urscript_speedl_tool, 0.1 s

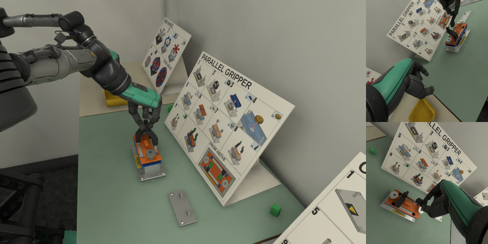R -90 365 543, 0 100 0, 95 0 32, 0, tips 15 34 124, 16 55 125, 7 45 63, -10 42 56, -22 42 51. L -255 360 801, 1 100 0, -98 1 19, 20, tips 15 -22 124, 15 -71 125, 6 -43 74, -9 -40 66, -21 -39 59. Base. Camera 1342, 1 55 84, 100 -2 0

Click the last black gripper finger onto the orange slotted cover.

speedl(in_tool([0.000, -0.003, 0.005, 0.00, 0.00, 0.00]), a=5) # right
rq_move(255) # right
set_thumb([0.000, 0.000, 0.000]) # right
set_index([0.000, 0.000, 0.000]) # right
set_middle([0.000, 0.000, 0.000]) # right
set_ring([0.000, 0.000, 0.000]) # right
set_little([0.000, 0.000, 0.000]) # right
speedl(in_tool([0.000, 0.000, 0.000, 0.00, 0.00, 0.00]), a=5) # left
rq_move(204) # left
set_thumb([0.000, 0.000, 0.000]) # left
set_index([0.000, 0.000, 0.000]) # left
set_middle([0.000, 0.000, 0.000]) # left
set_ring([0.000, 0.000, 0.000]) # left
set_little([0.000, 0.000, 0.000]) # left
set_base([0.000, 0.000, 0.00])
